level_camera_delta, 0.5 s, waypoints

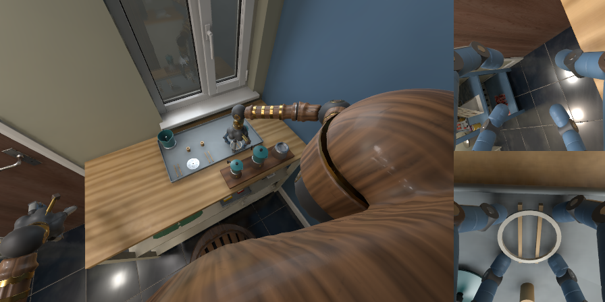R 65 837 608, 0 100 0, -96 0 27, 81, tips 0 -49 179, 50 0 179, 0 51 179, -50 0 179. L -759 705 114, -63 70 32, 67 29 68, 90, tips 0 55 179, 54 0 179, 0 -55 179, -54 0 179. Base. Head -29 57. Camera 859, 0 84 55, 100 0 0

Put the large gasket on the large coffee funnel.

R500484500500500500497t500502500i499500500m500498500r502500500 L500500500500500500501i500500500m500500500r500500500 B500500500
